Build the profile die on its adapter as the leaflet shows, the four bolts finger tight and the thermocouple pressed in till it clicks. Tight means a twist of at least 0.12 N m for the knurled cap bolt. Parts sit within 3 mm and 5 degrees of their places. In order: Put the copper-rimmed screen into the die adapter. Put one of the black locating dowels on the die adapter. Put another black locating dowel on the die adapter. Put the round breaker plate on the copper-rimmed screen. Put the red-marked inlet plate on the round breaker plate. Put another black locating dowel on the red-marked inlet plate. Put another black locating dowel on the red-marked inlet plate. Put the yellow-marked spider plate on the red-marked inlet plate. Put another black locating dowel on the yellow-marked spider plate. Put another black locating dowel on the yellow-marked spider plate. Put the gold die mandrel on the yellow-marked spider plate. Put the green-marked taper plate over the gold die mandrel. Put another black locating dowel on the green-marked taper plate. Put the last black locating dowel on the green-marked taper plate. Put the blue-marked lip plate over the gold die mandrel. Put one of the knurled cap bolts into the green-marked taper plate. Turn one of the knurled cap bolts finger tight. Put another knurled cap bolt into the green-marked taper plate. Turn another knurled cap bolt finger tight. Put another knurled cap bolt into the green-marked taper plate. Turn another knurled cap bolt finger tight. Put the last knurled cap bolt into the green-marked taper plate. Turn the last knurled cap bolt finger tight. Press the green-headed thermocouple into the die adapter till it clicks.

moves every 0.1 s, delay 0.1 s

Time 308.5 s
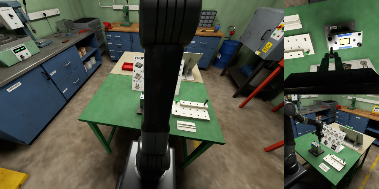C544 R527620387500600501403500523015e510508313

R500524499
R500518498
R500511499
R500505499
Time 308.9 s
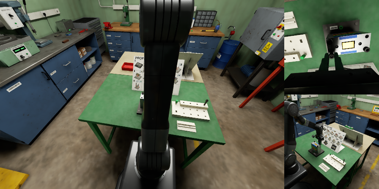C544 R527631387500600502403500522015e510510319

hold
hold
R499500499500524500500
R499500499500547500500
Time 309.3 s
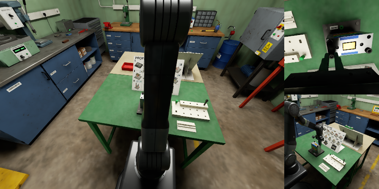C544 R527632387500600502403500522015e510510320

R499500499500554500500
R499500499500555500500
R499500499500555500500
R499500499500555500500
